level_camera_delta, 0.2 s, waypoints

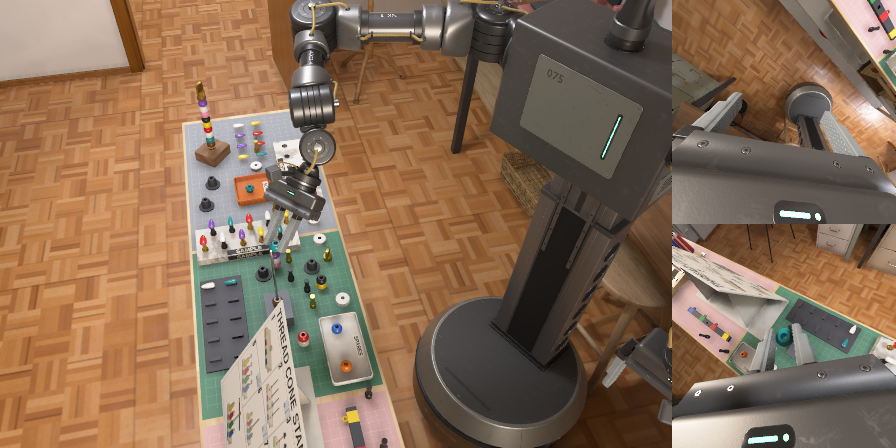R -122 892 759, -40 71 -58, -82 0 57, 24. L 424 758 347, 0 100 0, -63 0 78, 110. Camera 1160, 0 74 67, 100 0 0

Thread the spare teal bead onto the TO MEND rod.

R487507509500500500476 L500500500
